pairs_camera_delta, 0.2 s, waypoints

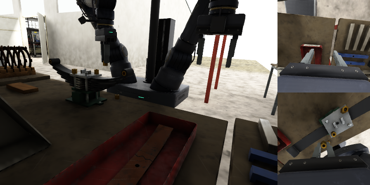R -140 -136 692, -5 96 27, -54 -26 80, 18. L 213 -88 474, -5 96 28, 85 19 -49, 66. Base. Camera 258, 5 -96 -28

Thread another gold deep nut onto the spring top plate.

R: position x=-30 y=+5 z=-11 rotation rx=+1.5 ry=-27.4 rz=-7.9 grip=-6 | L: position x=+0 y=+0 z=+0 | base forward=+0 left=+0 turn_left=+0.0
